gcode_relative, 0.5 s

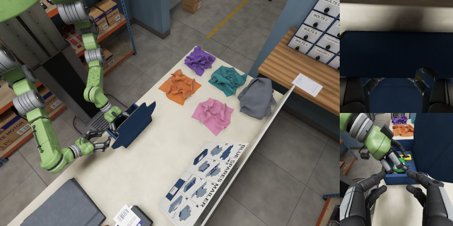R 497 -132 900, 0 81 -58, 100 -1 0, 46, tips 18 -31 147, 18 31 147, -18 31 147, -18 -31 146. L 523 -19 841, 65 0 -76, 1 100 1, 79, tips 18 49 146, 18 -46 147, -18 -31 146, -18 31 146. Base. Camera 980 -160 1806, -30 34 -89, 78 63 -2

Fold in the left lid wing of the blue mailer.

T1 G91 G1 X0.0 Y0.0 Z0.0 A0.0 B0.0 C0.0 S45.8
T2 G91 G1 X-1.4 Y14.5 Z51.0 A-1.8 B4.0 C1.4 S94.8
T2 M100 (thumb) 0.3 5.3 0.1
T2 M100 (index) 0.0 -7.4 -0.4
T2 M100 (middle) 0.0 -20.1 0.0
T2 M100 (ring) 0.0 20.1 0.0
